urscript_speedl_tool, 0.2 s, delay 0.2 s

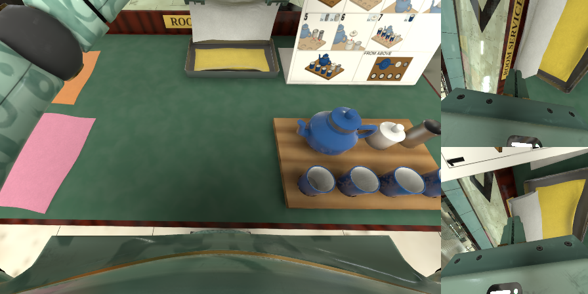R 133 215 566, 1 73 68, -1 68 -73, 2. L -60 214 568, -1 73 68, -1 68 -73, 2. Base. Head 0 63. Camera 1219, 0 89 45, 100 0 0

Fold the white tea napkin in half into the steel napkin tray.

speedl(in_tool([-0.001, 0.004, 0.090, 0.14, 0.00, 0.00]), a=5) # right
rq_move(248) # right
speedl(in_tool([0.001, 0.005, 0.090, 0.18, -0.01, 0.00]), a=5) # left
rq_move(248) # left
set_base([0.000, 0.000, 0.00])
set_head([0.00, 0.00])
